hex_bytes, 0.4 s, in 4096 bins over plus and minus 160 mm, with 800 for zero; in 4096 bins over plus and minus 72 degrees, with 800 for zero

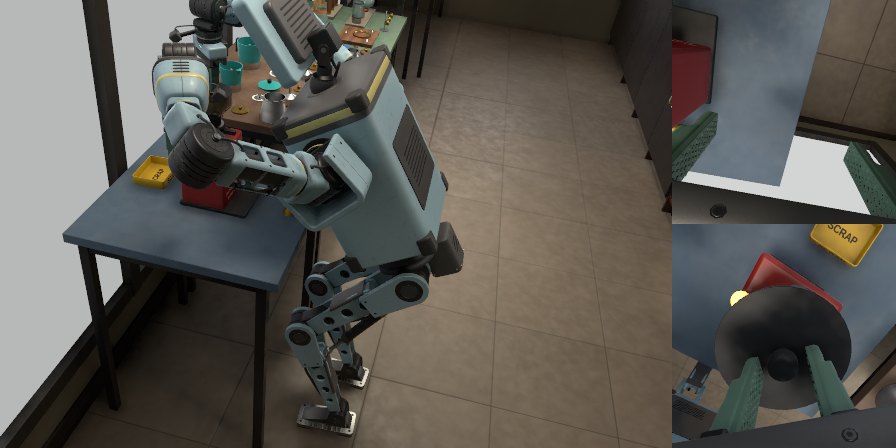R -266 721 1554, 0 100 0, -52 0 85, 38. L -290 763 1311, 0 100 -1, -24 -1 -97, 110. Base. Camera 1837, 5 59 80, 100 -9 0

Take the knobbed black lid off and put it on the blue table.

7F77FC800800800800FF6800800800800800800000800800800
